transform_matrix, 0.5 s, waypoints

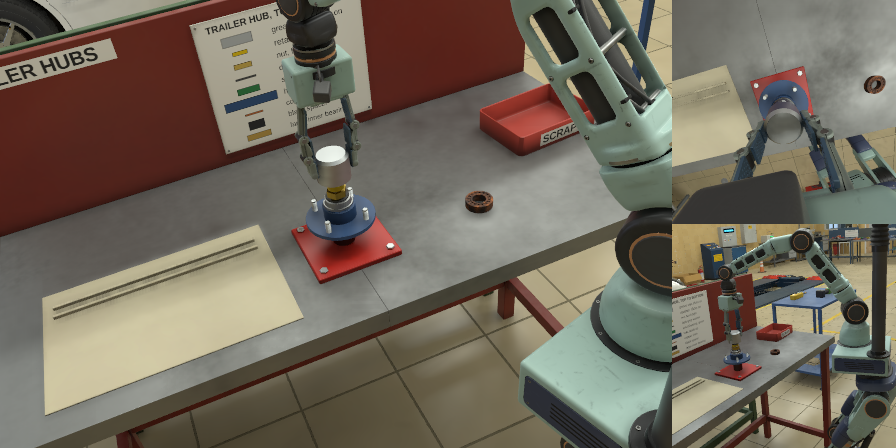R 559 102 1040, 1 0 -100, -26 -97 0, 58. Base. Camera -215 567 1619, 68 -39 -62, -59 -80 -13
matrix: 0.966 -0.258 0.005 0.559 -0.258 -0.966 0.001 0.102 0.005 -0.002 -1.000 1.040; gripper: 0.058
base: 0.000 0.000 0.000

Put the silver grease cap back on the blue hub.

matrix: 0.965 -0.262 0.002 0.559 -0.262 -0.965 0.007 0.102 0.000 -0.007 -1.000 1.002; gripper: 0.049
